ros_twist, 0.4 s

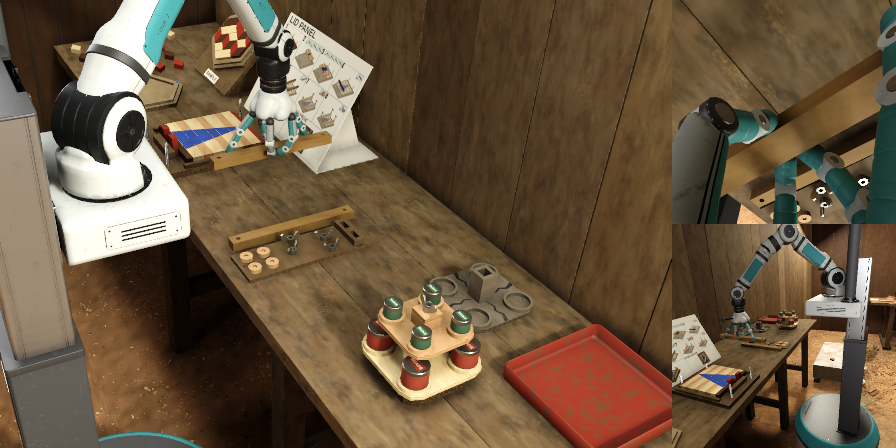R 512 329 933, 1 0 -100, 4 -100 0, 24, tips 0 -22 146, 98 -32 141, 10 16 146, -10 16 145, -95 -31 143. Base. Camera -169 -1157 1827, 42 72 -56, 88 -47 5

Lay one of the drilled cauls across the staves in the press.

twist: {linear: {x: 0.007, y: 0.061, z: 0.064}, angular: {x: 0.00, y: 0.00, z: 0.00}}
gripper: {position: 0.009}
thumb: {thumb_x: 0.000, thumb_y: 0.000, thumb_z: 0.000}
index: {index_x: -0.004, index_y: 0.001, index_z: 0.003}
middle: {middle_x: 0.002, middle_y: -0.003, middle_z: 0.002}
ring: {ring_x: -0.003, ring_y: -0.002, ring_z: 0.000}
little: {little_x: 0.006, little_y: 0.002, little_z: 0.003}
cmd_vel: {linear: {x: 0.000, y: 0.000}, angular: {z: 0.000}}
